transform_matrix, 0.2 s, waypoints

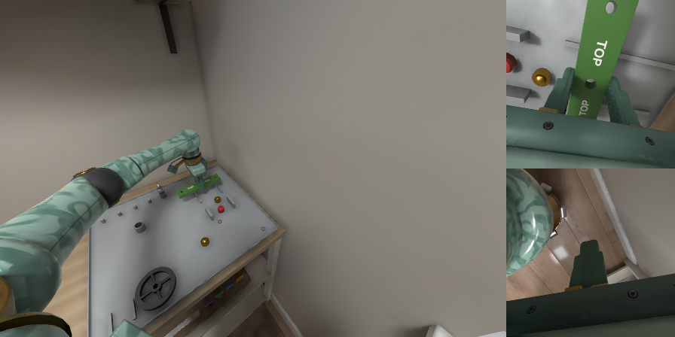R 151 -290 466, 19 -5 -98, 66 -73 17, 0. L 563 428 911, 0 0 -100, 56 83 0, 40. Base. Head 20 38. Camera 139 29 1415, 74 27 -62, 34 -94 0
right matrix: 0.725 0.661 0.194 0.151 0.680 -0.732 -0.047 -0.290 0.111 0.166 -0.980 0.466; gripper: 0.000
left matrix: -0.831 0.556 0.000 0.563 0.556 0.831 -0.001 0.428 0.000 -0.001 -1.000 0.911; gripper: 0.040
base: 0.000 0.000 0.000
head: 0.348 0.662

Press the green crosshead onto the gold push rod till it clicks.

right matrix: 0.725 0.661 0.195 0.151 0.680 -0.732 -0.047 -0.290 0.111 0.167 -0.980 0.466
left matrix: -0.824 0.567 -0.005 0.533 0.567 0.824 -0.002 0.461 0.003 -0.004 -1.000 0.940; gripper: 0.030
